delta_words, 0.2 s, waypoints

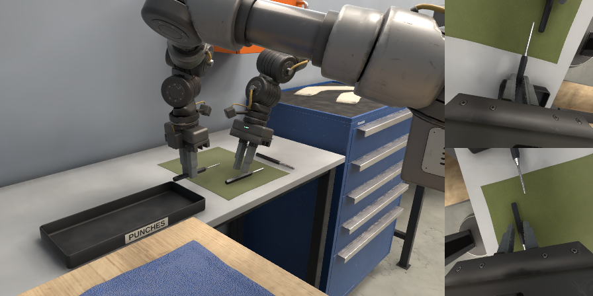R 62 380 923, -25 94 -23, -67 0 74, 19. L -70 357 830, 8 99 7, 70 0 -71, 13. Base. Camera 1267, 1 33 94, 100 -3 0

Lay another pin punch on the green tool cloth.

R right 12 up 14 away 17 cw 10 L up 1 close 13
